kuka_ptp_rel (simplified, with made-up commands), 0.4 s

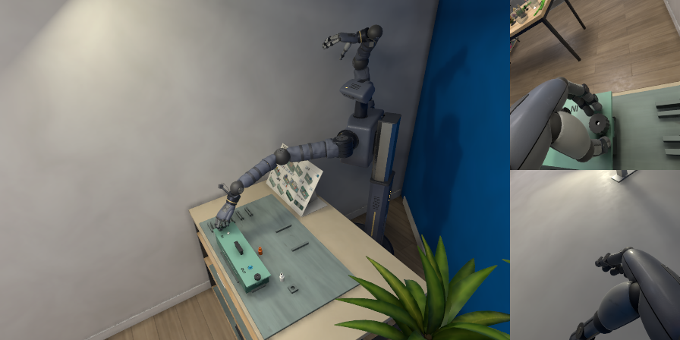R joints 163 12 -53 73 87 -104 35, 222 9 825, 68 7 -73, 59 54 60, 96, tips 15 -12 123, 21 106 124, 4 106 125, -13 107 122, -28 104 102. L joints 84 29 104 44 -98 -41 15, 505 785 108, 10 -1 -99, -11 -99 0, 39, tips 15 -20 125, 24 -74 125, 6 -74 125, -10 -41 66, -21 -40 59. Torso joints 692. Base. Camera -393 1673 1219, 50 -68 -53, -84 -54 -10

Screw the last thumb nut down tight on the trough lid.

L: PTP_REL {A1 -0.36, A2 0.41, A3 -0.24, A4 -0.87, A5 -0.06, A6 -0.22, A7 0.64}
L: GRIP(25.0)
L: SET_thumb({thumb_x 0.1, thumb_y -5.9, thumb_z 0.0})
L: SET_index({index_x 0.0, index_y 8.8, index_z 0.9})
L: SET_middle({middle_x 0.0, middle_y 8.8, middle_z 0.8})
L: SET_little({little_x -0.4, little_y 1.1, little_z 0.8})
